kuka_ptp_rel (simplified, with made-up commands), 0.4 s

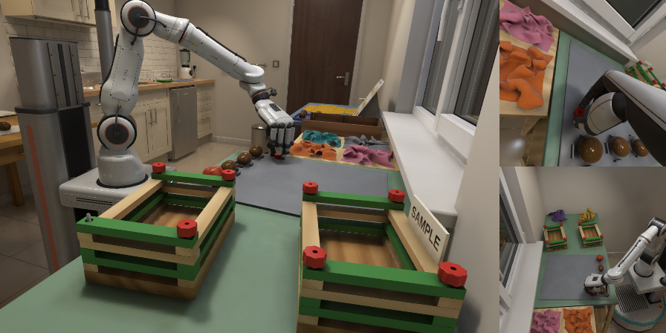R joints -31 9 111 -60 61 73, 585 183 32, 0 0 -100, 83 -55 0, 11, tips 21 43 177, 22 88 179, 9 62 105, -14 57 94, -31 56 84. Torso joints 348. Base. Camera 689 -908 347, -18 93 -32, 98 20 4

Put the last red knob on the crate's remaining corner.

PTP_REL {A1 -0.09, A2 -0.78, A3 -0.72, A4 0.36, A5 1.38, A6 -1.65}
GRIP(0.0)
SET_thumb({thumb_x 0.9, thumb_y 10.3, thumb_z -3.6})
SET_index({index_x 1.4, index_y -9.1, index_z -2.7})
SET_middle({middle_x 0.3, middle_y -0.5, middle_z -7.6})
SET_ring({ring_x 0.2, ring_y 0.2, ring_z -6.1})
SET_little({little_x 1.3, little_y 1.6, little_z -6.0})
